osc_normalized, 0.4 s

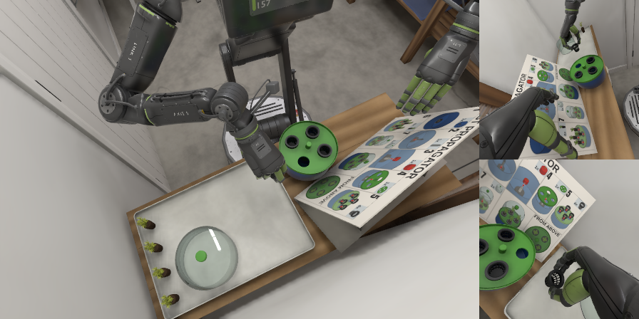R 423 -134 142, -1 1 -100, 92 40 0, 33, tips 15 22 124, 24 70 125, 7 71 125, -9 41 60, -21 40 54. L 363 248 218, 1 1 -100, -60 80 0, 96, tips 15 12 123, 21 -106 124, 4 -106 125, -13 -107 122, -28 -104 102. Base. Camera 654 -213 811, -38 2 -93, 27 96 -9

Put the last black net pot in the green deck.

[-0.036, 0.526, -0.001, 0.001, -0.008, 0.101, 0.62, 0.000, 0.000, 0.000, 0.000, 0.000, 0.000, 0.000, 0.000, 0.000, 0.000, 0.000, 0.000, 0.000, 0.000, 0.000, 0.000, 0.005, -0.001, 0.000, 0.000, 0.000, -1.00, 0.000, 0.000, 0.000, 0.000, 0.000, 0.000, 0.000, 0.000, 0.000, 0.000, 0.000, 0.000, 0.000, 0.000, 0.000, 0.000, 0.000, 0.000]
